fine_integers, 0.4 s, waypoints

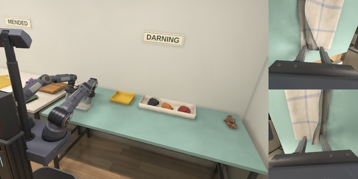R 583 -110 34, -47 0 -88, 88 0 -47, 40. L 587 128 33, -47 0 -88, -88 0 47, 40. Base. Camera -740 -907 861, 89 23 -40, 28 -96 8
58304,-11040,3367,-19435,-19477,4874,4010,58747,12762,3305,19524,-19480,-4813,3986,0,0,0

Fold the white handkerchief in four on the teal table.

58124,-11052,3416,-19430,-19478,4884,4009,58773,12720,3304,19524,-19479,-4794,3987,2,-4,0
